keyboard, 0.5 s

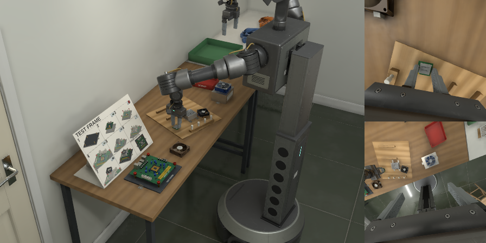R 272 910 2244, 0 100 0, 60 0 80, 110. L -25 1360 1962, 0 100 0, -78 0 63, 33. Base. Camera 1400, 0 56 83, 100 -1 0

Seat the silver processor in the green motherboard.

L> f3 x12
